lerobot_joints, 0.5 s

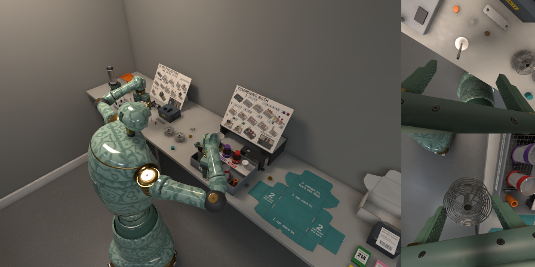R joints 111 60 -79 125 -120 129 82, 400 -249 1032, 0 0 -100, 87 49 0, 76. L joints 138 103 -108 110 144 -142 -80, 334 543 989, 1 0 -100, 60 -80 1, 100. Torso joints 255. Base. Camera -70 -935 2008, 39 65 -65, 86 -52 0
{"right_j1.pos": 111.2, "right_j2.pos": 59.9, "right_j3.pos": -79.2, "right_j4.pos": 125.3, "right_j5.pos": -120.4, "right_j6.pos": 128.8, "right_j7.pos": 82.0, "right_grip.pos": 69, "left_j1.pos": 138.1, "left_j2.pos": 103.1, "left_j3.pos": -107.5, "left_j4.pos": 109.9, "left_j5.pos": 144.1, "left_j6.pos": -141.6, "left_j7.pos": -80.0, "left_grip.pos": 91, "t1.pos": 254.6, "forward.pos": 0.0, "left.pos": 0.0, "turn_left.pos": 0.0}

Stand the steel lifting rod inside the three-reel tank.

{"right_j1.pos": 111.5, "right_j2.pos": 59.9, "right_j3.pos": -79.1, "right_j4.pos": 125.3, "right_j5.pos": -120.3, "right_j6.pos": 129.0, "right_j7.pos": 82.0, "right_grip.pos": 64, "left_j1.pos": 132.6, "left_j2.pos": 104.0, "left_j3.pos": -102.2, "left_j4.pos": 106.0, "left_j5.pos": 142.9, "left_j6.pos": -141.2, "left_j7.pos": -85.2, "left_grip.pos": 91, "t1.pos": 253.5, "forward.pos": 0.0, "left.pos": 0.1, "turn_left.pos": 0.0}
